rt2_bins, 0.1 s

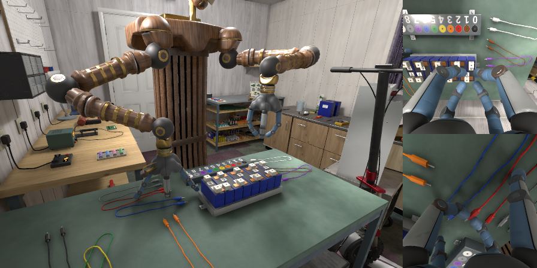R 437 -385 27, 0 1 -100, -92 39 0, 6, tips 0 -13 162, 125 0 174, 0 13 162, -125 0 174. L 557 36 246, 0 0 -100, -60 80 0, 30, tips 0 25 179, 25 0 179, 0 -25 179, -25 0 179. Base. Camera 1086 -664 529, -78 54 -33, 57 82 1

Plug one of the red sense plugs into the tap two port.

0 129 125 141 133 129 110 255 128 128 128 128 128 128 128 128 128 128 128 128 128 128 128 128 128 128 216 128 128 128 128 128 128 128 128 128 128 128 128 128 128 128
